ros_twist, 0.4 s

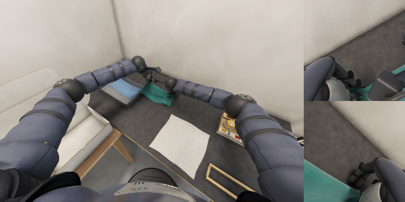R 675 -86 877, 1 0 -100, 93 -37 1, 40, tips 15 20 124, 24 74 125, 6 74 125, -10 40 66, -21 39 59. L 687 76 974, 0 0 -100, -97 24 0, 0, tips 14 -38 124, 25 -48 125, 6 -50 125, -10 -43 56, -22 -42 51. Base. Head 5 50. Camera 127 7 1436, 64 6 -77, 9 -100 0

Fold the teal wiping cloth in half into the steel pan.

right_twist: {linear: {x: -0.010, y: 0.004, z: 0.000}, angular: {x: 0.00, y: 0.00, z: 0.00}}
right_gripper: {position: 0.028}
right_thumb: {thumb_x: 0.000, thumb_y: 0.006, thumb_z: 0.002}
right_index: {index_x: 0.000, index_y: -0.011, index_z: 0.000}
right_middle: {middle_x: 0.000, middle_y: -0.010, middle_z: 0.002}
right_ring: {ring_x: 0.000, ring_y: 0.000, ring_z: 0.005}
right_little: {little_x: 0.000, little_y: 0.000, little_z: 0.000}
left_twist: {linear: {x: 0.000, y: 0.000, z: 0.000}, angular: {x: 0.00, y: 0.00, z: 0.00}}
left_gripper: {position: 0.000}
left_thumb: {thumb_x: 0.000, thumb_y: 0.000, thumb_z: 0.000}
left_index: {index_x: 0.000, index_y: 0.000, index_z: 0.000}
left_middle: {middle_x: 0.000, middle_y: 0.000, middle_z: 0.000}
left_ring: {ring_x: 0.000, ring_y: 0.000, ring_z: 0.000}
left_little: {little_x: 0.000, little_y: 0.000, little_z: 0.000}
cmd_vel: {linear: {x: 0.000, y: 0.000}, angular: {z: 0.000}}
head: {pan: 0.00, tilt: 0.00}
